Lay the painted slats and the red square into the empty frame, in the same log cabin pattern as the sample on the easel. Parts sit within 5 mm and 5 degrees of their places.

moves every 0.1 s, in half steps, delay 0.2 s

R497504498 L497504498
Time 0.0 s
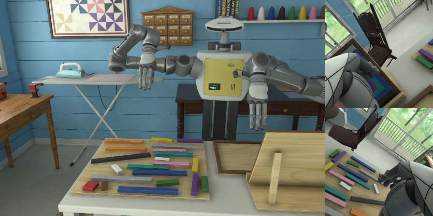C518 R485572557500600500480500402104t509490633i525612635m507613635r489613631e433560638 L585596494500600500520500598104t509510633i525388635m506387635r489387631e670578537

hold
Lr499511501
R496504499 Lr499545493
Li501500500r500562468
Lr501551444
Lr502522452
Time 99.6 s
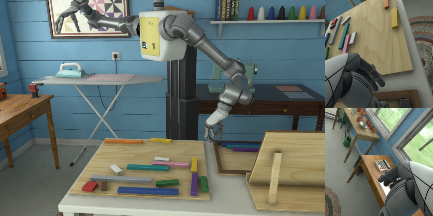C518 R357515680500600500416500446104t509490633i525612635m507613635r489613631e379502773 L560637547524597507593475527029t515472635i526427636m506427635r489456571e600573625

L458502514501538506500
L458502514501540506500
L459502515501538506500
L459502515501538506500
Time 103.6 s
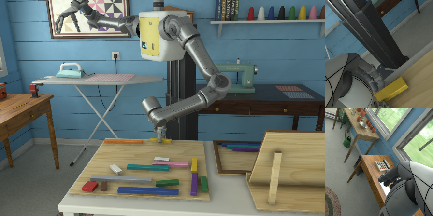C518 R357515680500600500416500446104t509490633i525612635m507613635r489613631e379502773 L496646566500600500481500402029t515472635i526427636m506427635r489456571e566579562

Lt501495500i500505500m500503500
Lt501494500i500506500m500505500
L502502501t501494500i500506500m500505500
Lt501496500i500504500m500505500
Lt500496499i499503499m500501499r500500499
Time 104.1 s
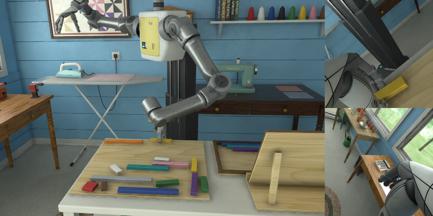C518 R357515680500600500416500446104t509490633i525612635m507613635r489613631e379502773 L496646566500600500481500402020t516467635i526432636m506431635r489456571e566579562

L502502501t500495498r500500497
L502494501
L502478501t500496499r500500497
L507466498499496502500t500496499r500499497
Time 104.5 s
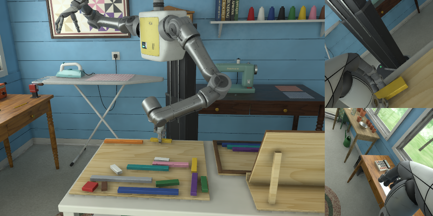C518 R357515680500600500416500446104t509490633i525612635m507613635r489613631e379502773 L496645566500600500481500402019t516466634i526432636m506431635r489456569e566579562

L518462493497490500500
L537468487497482500500
L561478478494472501500
L580490469492464501500e583460536
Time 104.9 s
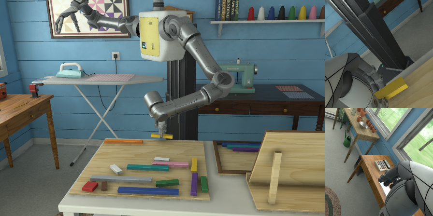C518 R357515680500600500416500446104t509490633i525612635m507613635r489613631e379502773 L499638564500600498488498401019t516467634i526432636m506431635r489455566e572574561

L590498464490462500500e586458545
L593502464491462499500e579456548
L594502462491462499500e573454549
L594502462490462497500e565458550
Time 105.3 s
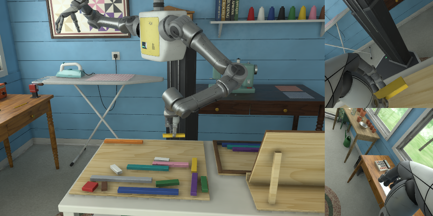C518 R358515680500600500416500446104t509490633i525612635m507613635r489613631e379502773 L517636557501600493515493401019t516467634i526432636m506431635r489455566e589566570

L594504462491462496500
L593502461491460496500
L592502463491462496500
L593502464491462496500
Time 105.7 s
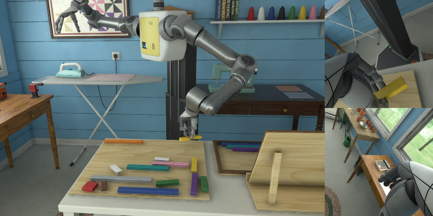C518 R357515680500600500416500446104t509490633i525612635m507613635r489613631e379502773 L537636549506599488542486410019t516467634i526432636m506431635r489455566e601558581

L593504461492462494500
L593502461492462494500t499496499r500500499e525482541
L592502463492462494500t499496499
L592502463491462491500t499496499
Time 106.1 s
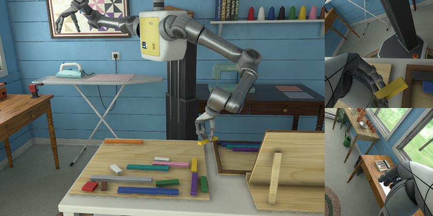C518 R357515680500600500416500446104t509490633i525612635m507613635r489613631e379502773 L556636540513598485564480426019t516467634i526432636m506431635r489455566e608554590

L591504460493460490500t499496499
L591504460494460491500t499496499
L591506460493462492500t499496499m500501500
L590510462494462491500t499496499
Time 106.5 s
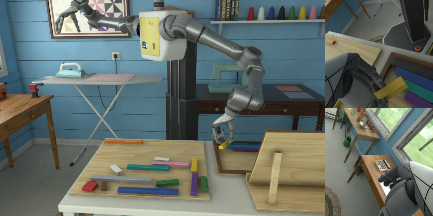C518 R357515680500600500416500446104t509490633i525612635m507613635r489613631e379502773 L576636532523596486581473448019t516467634i526432636m506431635r489455565e610551595

L591514460496462492500t499496499
L588516461497462490500t499496499e494506491
L582516463495462489500t499496499
L564514470497468490500t499496499
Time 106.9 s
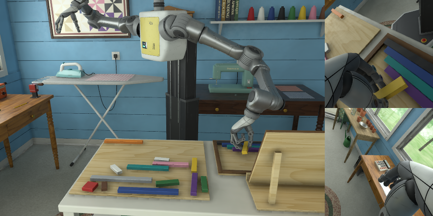C518 R357515680500600500416500446104t509490633i525612635m507613635r489613631e379502773 L596638524531595491591468473019t516467634i526432636m506431635r489455565e610552594

L544512480498476493500t499496499
L523508489498486496500t499496499
L510504497500494497500t499496499
Lt499496499
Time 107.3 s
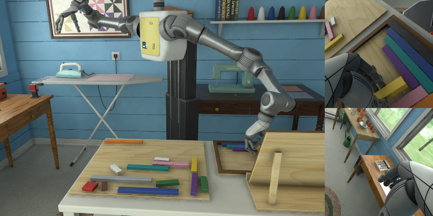C518 R357515680500600500416500446104t509490633i525612635m507613635r489613631e379502773 L606640519536593496593463491019t516467634i526432636m506431635r489455565e609553592

Lt499496499
Lt499496499
L500508500498500499500t499497499
L501518498498498499500t499497499
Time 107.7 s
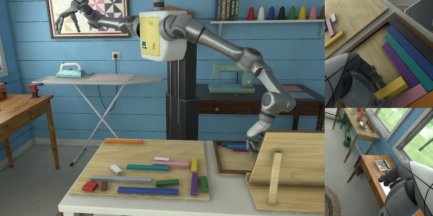C518 R357515680500600500416500446104t509490633i525612635m507613635r489613631e379502773 L606640519537593497592463491019t516467634i526432636m506431635r489455565e609553591

L501524498t499496499
L500522500499498502500t499496499
L502514501t499496499
Lt498496499
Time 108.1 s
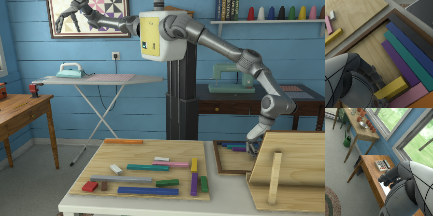C518 R357515680500600500416500446104t509490633i525612635m507613635r489613631e379502773 L606644518537593497592462493019t516467634i526432636m506431635r489455565e607555590

Lt498496499
Lt498496499
Lt498496499
L500500500t498496499e508482493
Lt498496499e516454482
Lt498496499e520432470
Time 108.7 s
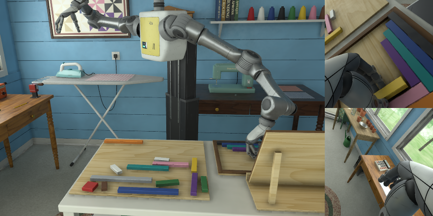C518 R357515680500600500416500446104t509490633i525612635m507613635r489613631e379502773 L606645518537593496593463493019t516467634i526432636m506431635r489455565e607555590

Lt498496499e517424463
L500502503t498496499e511426458
Lt498496499e505430456
Lt498496499e499434457
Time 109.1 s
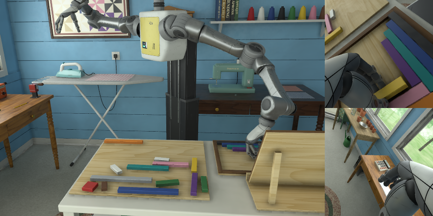C518 R357515680500600500416500446104t509490633i525612635m507613635r489613631e379502773 L606645518538593497592462493019t516467634i526432636m506431635r489455565e610541582

Lt498496499e493438458
Lt498496499e489444457
Lt498496499e484446454
Lt498496499e482450457
